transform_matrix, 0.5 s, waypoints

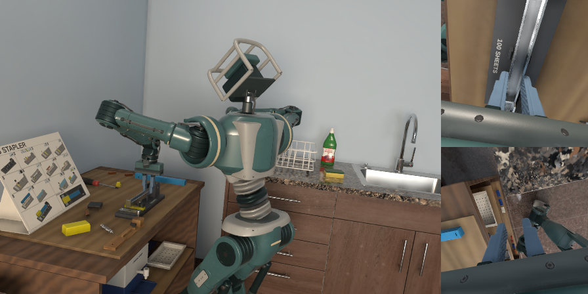R 356 -299 182, 0 0 -100, -86 -50 0, 25. L 390 162 66, 0 0 -100, 87 50 0, 20. Base. Camera -863 1128 577, 65 -73 -19, -73 -68 9
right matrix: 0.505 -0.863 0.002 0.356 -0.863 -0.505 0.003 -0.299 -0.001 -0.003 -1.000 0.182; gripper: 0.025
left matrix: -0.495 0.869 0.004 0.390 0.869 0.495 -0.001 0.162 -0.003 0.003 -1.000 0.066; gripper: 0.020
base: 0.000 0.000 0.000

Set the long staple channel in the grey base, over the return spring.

right matrix: 0.505 -0.863 0.002 0.356 -0.863 -0.505 0.003 -0.299 -0.002 -0.003 -1.000 0.182
left matrix: -0.495 0.869 0.004 0.391 0.869 0.495 -0.001 0.161 -0.003 0.003 -1.000 0.066; gripper: 0.035
